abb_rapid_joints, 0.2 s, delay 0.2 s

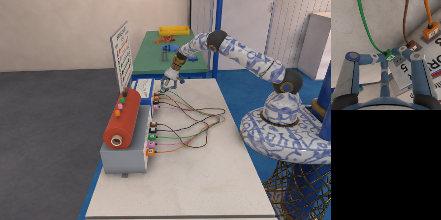R joints 25 60 -38 70 69 58 -96, 584 -402 896, 46 6 -89, 86 22 46, 16, tips 0 -10 133, 22 11 145, -13 3 143. Torso joints 541. Base. Camera 539 879 1500, 3 -86 -50, -100 -1 -4
MoveAbsJ [25.4,60.1,-38.0,69.6,68.7,58.0,-95.9], vmax, fine, tool0;
g_MoveTo 16.5;
Set_thumb [0.0,-10.4,132.7];
Set_index [22.3,10.8,145.5];
Set_middle [-13.3,2.8,142.9];
Set_torso [540.5];
Set_base [0.0,0.0,0.0];

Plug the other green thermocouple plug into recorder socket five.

MoveAbsJ [25.1,61.0,-38.4,66.9,67.6,58.6,-93.9], vmax, fine, tool0;
g_MoveTo 1.9;
Set_thumb [0.0,-9.7,132.4];
Set_index [3.9,5.5,137.5];
Set_middle [5.1,0.8,133.0];
Set_base [0.0,0.2,0.0];
